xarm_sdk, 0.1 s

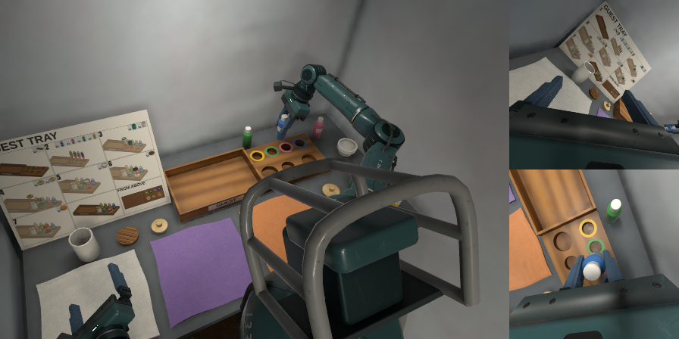R 398 -610 143, 24 27 -93, 74 -67 0, 33. L 460 121 160, 87 -43 -23, -26 -81 53, 110. Base. Camera 64 221 903, 30 -60 -74, -85 -52 8
right.set_servo_cartesian([397.6, -609.8, 143.0, -179.7, -21.1, 47.9])
right.set_gripper_position(257)
left.set_servo_cartesian([460.1, 121.3, 159.7, 113.8, -54.6, 44.0])
left.set_gripper_position(850)
base.move(0.0, 0.0, 0.0)

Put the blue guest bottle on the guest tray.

right.set_servo_cartesian([375.5, -646.7, 141.0, -179.8, -20.6, 55.4])
right.set_gripper_position(228)
left.set_servo_cartesian([460.3, 121.3, 159.6, 113.8, -54.5, 44.0])
